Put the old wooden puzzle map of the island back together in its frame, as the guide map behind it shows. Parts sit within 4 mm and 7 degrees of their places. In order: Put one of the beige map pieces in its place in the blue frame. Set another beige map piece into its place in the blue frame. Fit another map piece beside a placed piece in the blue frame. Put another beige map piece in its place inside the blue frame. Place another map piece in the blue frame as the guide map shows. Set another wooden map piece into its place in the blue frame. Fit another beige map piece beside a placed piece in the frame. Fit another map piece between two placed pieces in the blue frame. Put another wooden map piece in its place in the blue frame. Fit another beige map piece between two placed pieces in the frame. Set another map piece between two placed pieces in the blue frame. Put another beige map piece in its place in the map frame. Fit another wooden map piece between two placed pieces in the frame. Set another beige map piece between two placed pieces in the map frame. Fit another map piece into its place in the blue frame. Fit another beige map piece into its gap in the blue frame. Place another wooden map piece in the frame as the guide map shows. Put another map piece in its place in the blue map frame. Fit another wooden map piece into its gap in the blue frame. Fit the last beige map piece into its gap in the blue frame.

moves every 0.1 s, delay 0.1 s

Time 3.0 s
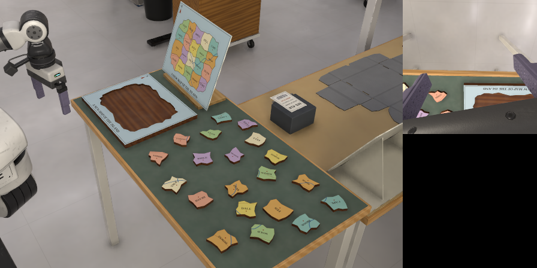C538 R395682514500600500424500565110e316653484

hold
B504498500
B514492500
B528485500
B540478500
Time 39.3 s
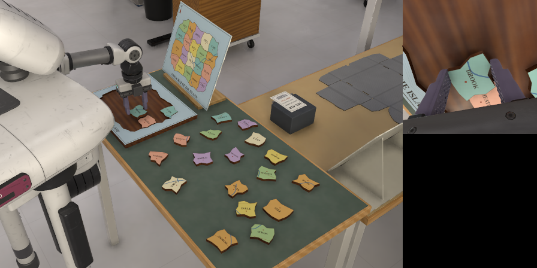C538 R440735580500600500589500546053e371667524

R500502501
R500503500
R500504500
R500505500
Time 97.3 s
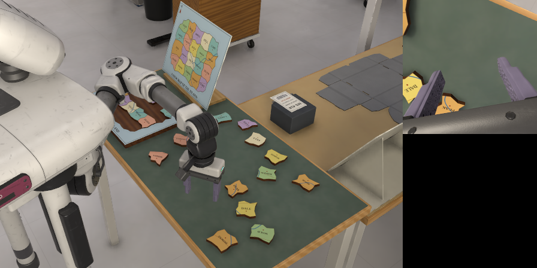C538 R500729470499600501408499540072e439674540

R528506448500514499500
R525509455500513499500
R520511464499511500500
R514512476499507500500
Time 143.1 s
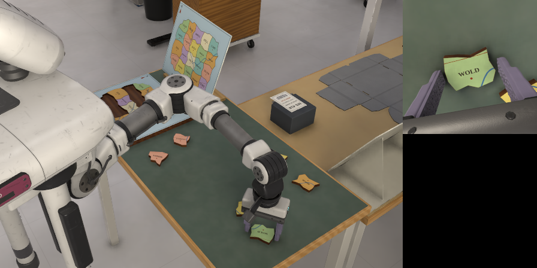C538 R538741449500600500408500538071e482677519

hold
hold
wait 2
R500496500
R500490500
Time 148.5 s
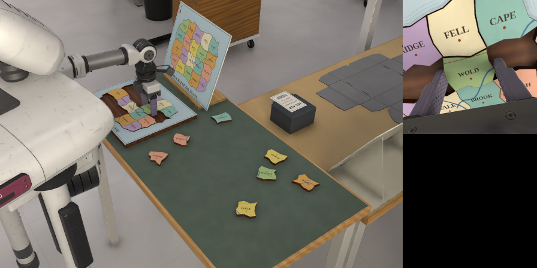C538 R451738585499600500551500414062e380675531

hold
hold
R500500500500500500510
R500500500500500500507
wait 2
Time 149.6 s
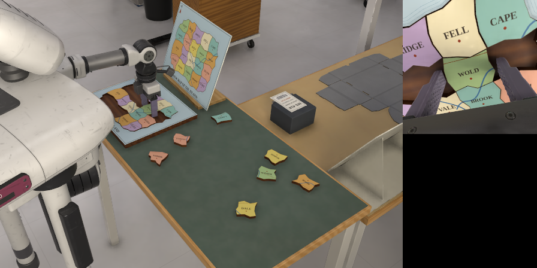C538 R451739585499600500551500414069e380675531

R501493500
R502489498500498500500
R505487494500496500500
R511487485500491500500
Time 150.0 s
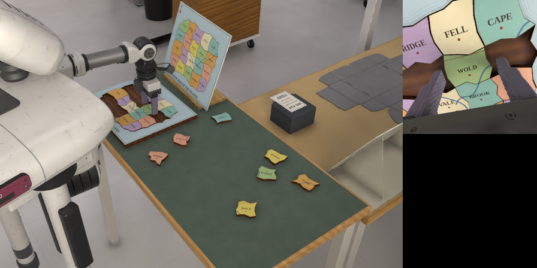C538 R452735585499600500553500415069e380674531

R519490476500486500492
R528494464500478500500
R535499455500472500500
R539501450500469500500e515491505
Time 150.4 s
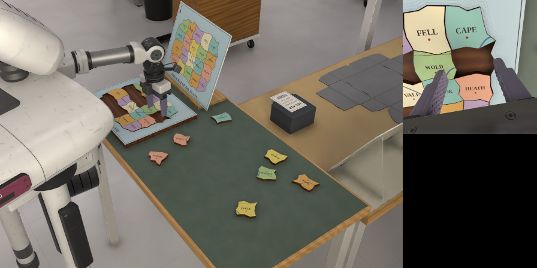C538 R461732573499600500573501431061e382670531

R540503450499469500500e518494507
R535505456499472500500
R528508464500477500500
R518510476500485500500
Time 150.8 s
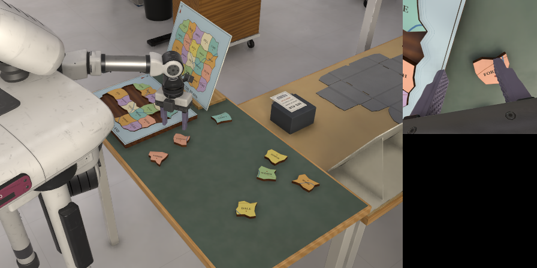C538 R477733553499600500594501467061e389666533

R510510487499492500500
R504508495499496500500
R502505498
hold
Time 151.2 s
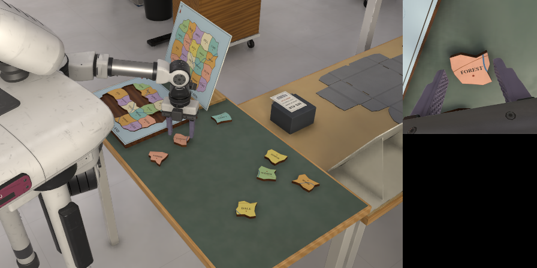C538 R481737548499600500598501478061e393666535

R500501500
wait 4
R500501500
R500503500500499500500
R500505500
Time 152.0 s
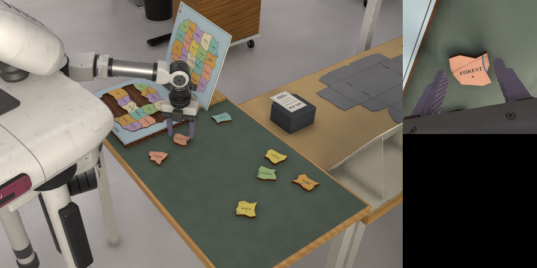C538 R481738548499600499598501478061e393667535

R500506500
R500506500
R500505500
R500504500
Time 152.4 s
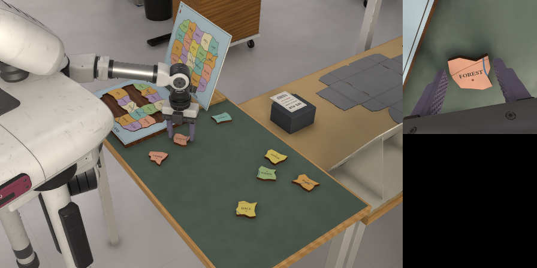C538 R481740548499600499598501479061e394668535

hold
R500501500
R500500500500500500481
hold
hold
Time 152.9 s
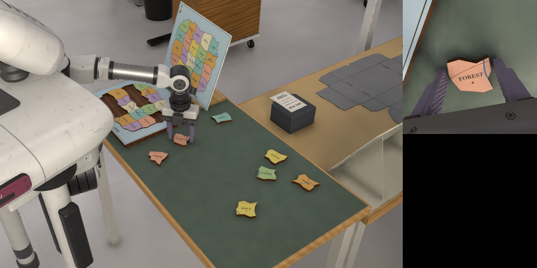C538 R481741548499600499598501479061e394668536

hold
hold
hold
hold
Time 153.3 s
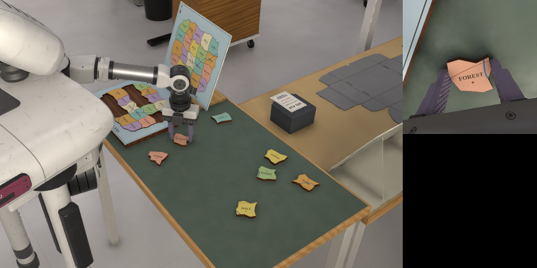C538 R481741548499600499598501479052e394668536

hold
R500496500
R500491501
R498485502500501500500
R496481505500502500500
R490479514500505500500
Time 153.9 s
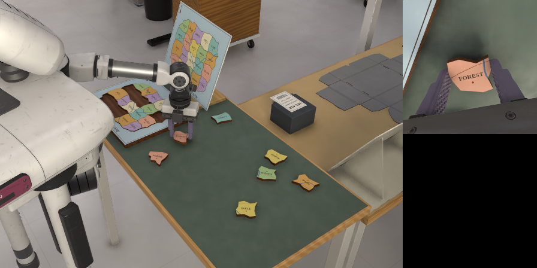C538 R480738548499600500598501478052e393666535

R484481524500508500500
R476486534500512500500
R470492543500516500500
R465497549500518500500
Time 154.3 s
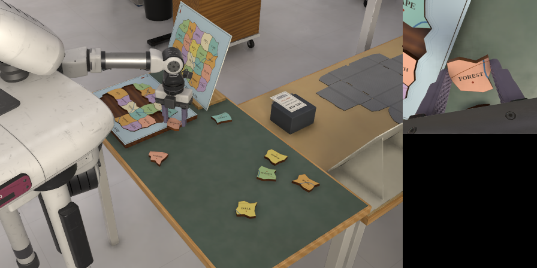C538 R474730558499600499594501467052e389664533

R463500551500519500500
R463501551501519500500
R463500551501519500500
R464500551501519500500
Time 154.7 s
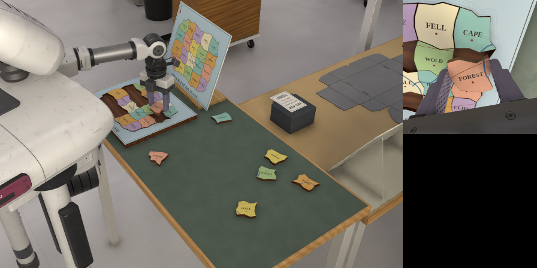C538 R459729579499600499582500443052e383668531

R465500550501519501500
R468500545501517501500
R473500539500515501500
R480502528500511500500
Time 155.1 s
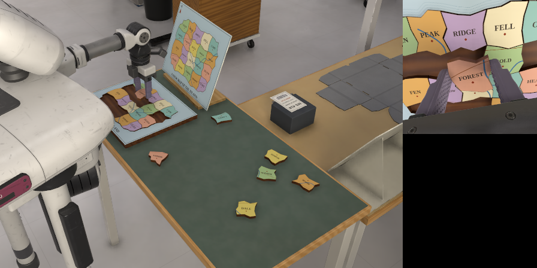C538 R444729599499600499564500423052e385672533

R488504518501507500500
R495506509
R499509503
R500511500
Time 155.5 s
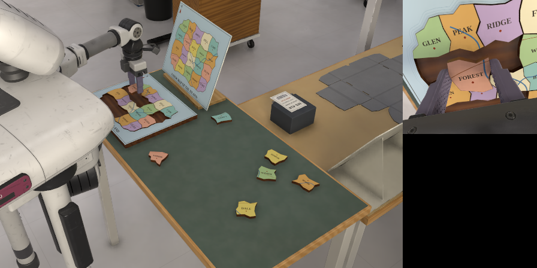C538 R438731608499600499555500417052e387674534

R500510500
R500508500
R501505500
R501503500
